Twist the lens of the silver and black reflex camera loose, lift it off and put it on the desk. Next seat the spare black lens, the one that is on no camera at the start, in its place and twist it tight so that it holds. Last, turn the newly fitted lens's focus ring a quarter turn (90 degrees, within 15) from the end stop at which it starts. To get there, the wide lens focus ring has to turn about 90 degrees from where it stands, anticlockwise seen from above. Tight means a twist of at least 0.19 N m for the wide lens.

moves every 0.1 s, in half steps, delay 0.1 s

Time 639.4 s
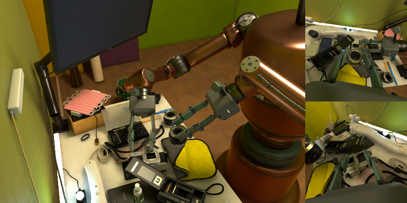C538 R487658397497548412400501503050e530654526 L521635394420560492490500600054e616599325

R464502506504512501460 L529518568500544500500
R468502505506512501463 L517520580500544500500e508506497
R476502504 L510522588500544500500
R486498502 L508524590500544500500
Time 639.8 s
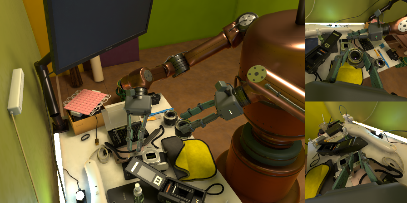C538 R481659397491551414401500511014e529652525 L526638406421560513516501599054e624598323

R494498501500502500500 L508524590500544500500
R500498500 L508524590502544500500
L508526588502544500500
L508530588500544500500e463528512
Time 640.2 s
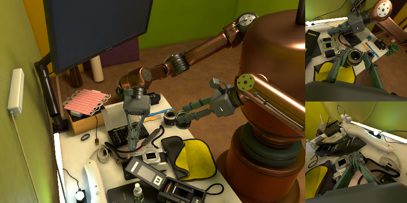C538 R479659397490551415401500512000e529651525 L527643421427560533542500591054e620603324

L508544576500538500500
L506562554500528500500
L505570530
L502560512
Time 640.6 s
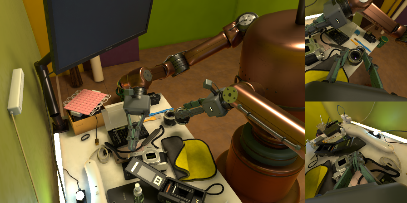C538 R479659398490551415401500512000e529651525 L528651434436560548560500580054e613609326

L503538504
hold
hold
hold
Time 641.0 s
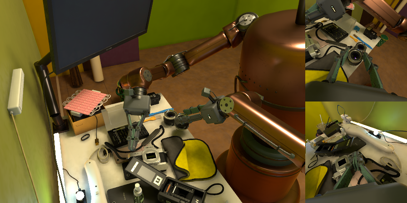C538 R479659397490551415401500512000e529651525 L528658434437560548561500579054e613615327

hold
hold
hold
L500496500
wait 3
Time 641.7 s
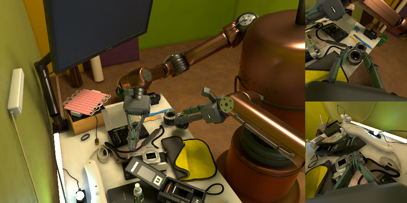C538 R479659397490551415401500512000e529651525 L528658434437560548561500579054e613614327

L500506500
L500516500
L498530500
L498540498e502518502
L498540498
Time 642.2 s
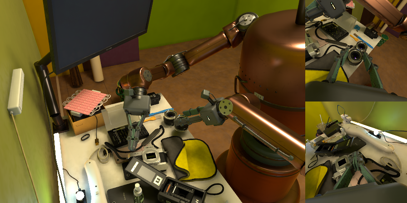C538 R479659397490551415401500512000e529651525 L528661434437560548561500579054e613616327

L500532498
L500522500
L502518500
hold
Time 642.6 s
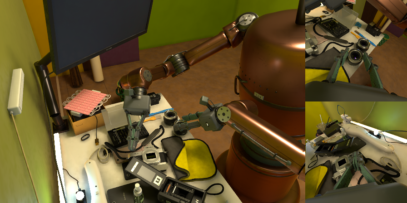C538 R479659397490551415401500512000e529651525 L528667434437560548561500580054e614619327

hold
hold
hold
L500498500500500500500
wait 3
L500500500500500500513
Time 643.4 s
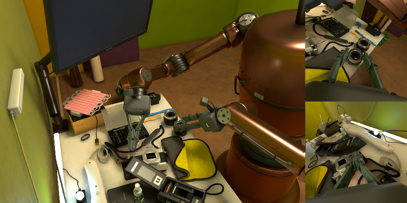C538 R479659397490551415401500512000e529651525 L528667434436560549561500579054e614620327

hold
hold
hold
R500502500 L502496502500500500510
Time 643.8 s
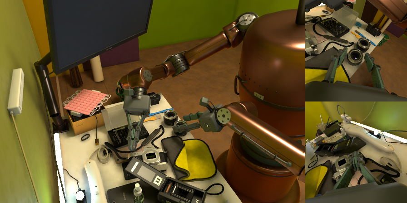C538 R479659397490551415401500512000e529651525 L527667434436560549561500579067e614620327

R502510500 L502486502
R504522497 L499470506500502500500
R504532497 L492450515500504500500
R504534497 L483446531500508500500
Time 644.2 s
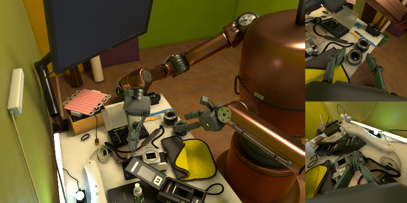C538 R480660397490551415401500512000e529652525 L528665434436560549561500579078e614619327

R502534500 L472464553500510500500
R502530500 L466488564500512500500e429510536
R500526500 L469504560500510500500
R500526500 L478504540500508500500
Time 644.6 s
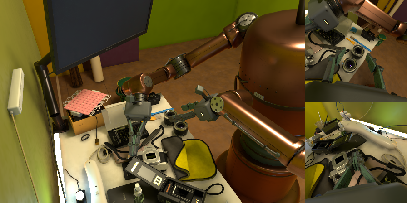C538 R480666397490551415401500512000e531654525 L524659440439560551564500577077e605618331

L489504520
L495502505500502500500
L498502500
hold
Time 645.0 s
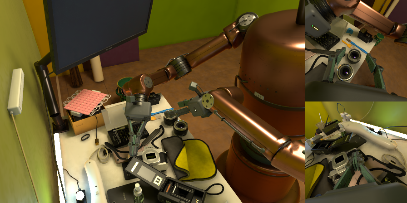C538 R480666397490549413401500512000e531655525 L521659447441560554568500574077e599619334

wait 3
L498502498
hold
hold
L498500498
hold
hold
L496512501500500500494
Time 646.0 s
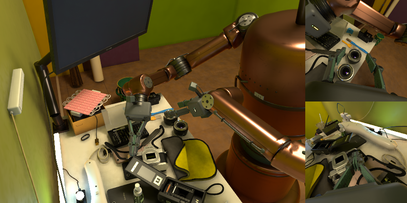C538 R480666397490549413401500512000e531655525 L521659447441560554568500573077e600619334

L493524505
L487542510
L484548513
L486548512
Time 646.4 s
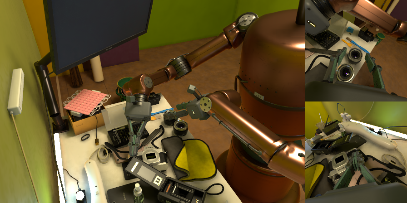C538 R480666397490549413401500512000e531655525 L519664448441560554568500573071e599622335

L489538510
L493524505
hold
hold
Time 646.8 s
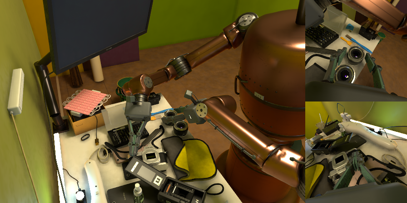C538 R480666397490549413401500512000e531655525 L518670450441560554568500573071e597627337

hold
L500500498500500500478
hold
hold
hold
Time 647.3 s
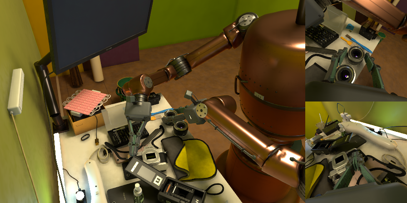C538 R480666397490549413401500512000e531655525 L518670450441560554568501573063e598627337

hold
hold
hold
hold
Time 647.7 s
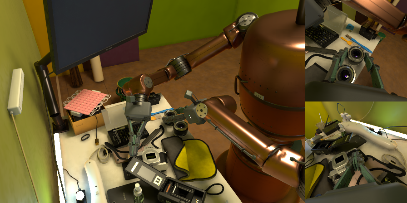C538 R480666397490549413401500512000e531655525 L518670450441560554568501573062e598627337

L498500500
L498490500
L498476500
L498446500e491462495
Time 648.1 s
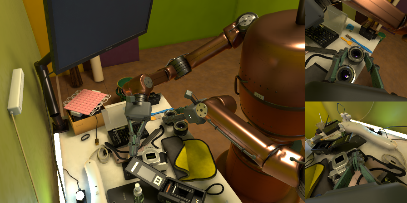C538 R480666397490549413401500512000e531655525 L518669450441560554568500573061e597627337

L499424496500498500500
L500408486500492500500
L502412471500484500500
L502434449500472500500
